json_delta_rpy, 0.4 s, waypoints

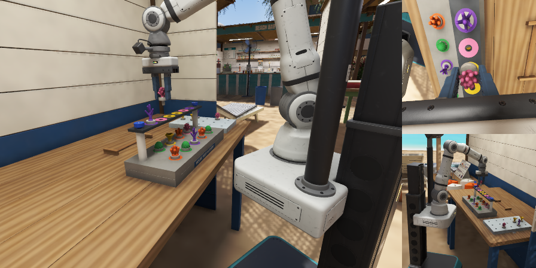R 366 330 230, 0 -1 -100, 87 50 0, 31. Base. Camera -263 633 314, 77 -56 -31, -59 -80 -2

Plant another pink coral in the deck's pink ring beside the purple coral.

{"arm": {"position": {"x": -9.7, "y": 18.4, "z": -1.6}, "rotation": {"roll": 0.4, "pitch": -0.2, "yaw": 0.0}, "grip": 0.25}}
